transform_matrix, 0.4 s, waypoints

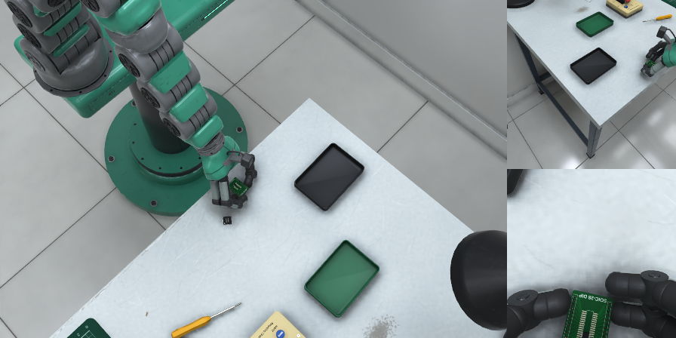R 562 -167 856, 54 4 -84, 30 -94 14, 24, tips 0 -22 130, 12 17 130, -12 19 131. L 444 191 1142, 57 -52 -64, -67 -74 0, 126, tips 0 75 145, 12 -74 147, -12 -74 147. Camera 884 -450 1963, -29 28 -92, 71 70 -1
right matrix: 0.789 0.297 0.538 0.562 0.328 -0.944 0.040 -0.167 0.519 0.145 -0.842 0.856; gripper: 0.024; thumb: 0.000 -0.022 0.130; index: 0.012 0.017 0.130; middle: -0.012 0.019 0.131
left matrix: 0.473 -0.670 0.573 0.444 -0.424 -0.743 -0.518 0.191 0.772 0.002 -0.635 1.142; gripper: 0.126; thumb: 0.000 0.075 0.145; index: 0.012 -0.074 0.147; middle: -0.012 -0.074 0.147

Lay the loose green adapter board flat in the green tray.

right gripper: 0.023; thumb: 0.000 -0.025 0.130; index: 0.012 0.010 0.130; middle: -0.012 0.021 0.131
